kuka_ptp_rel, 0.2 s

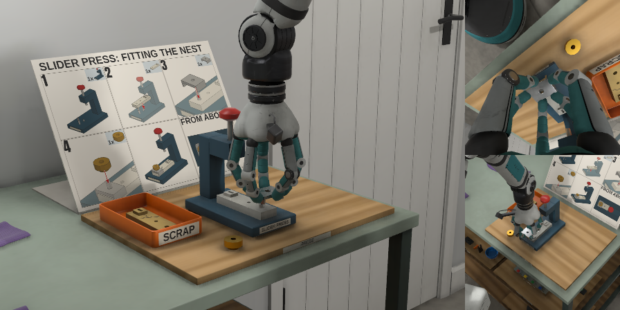R joints 8 43 108 0 30 16, 557 -69 84, -1 0 -100, 91 -42 -1, 32, tips 0 -24 144, 27 -9 146, 13 19 144, -14 19 144, -28 -10 146. Torso joints 748. Base. Camera 121 996 475, 41 -87 -28, -91 -42 -1

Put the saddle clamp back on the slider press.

PTP_REL {A1 0.90, A2 1.19, A3 -2.02, A4 -0.43, A5 0.46, A6 -0.02}
GRIP(16.7)
SET_middle({middle_x 0.0, middle_y 0.0, middle_z -1.0})
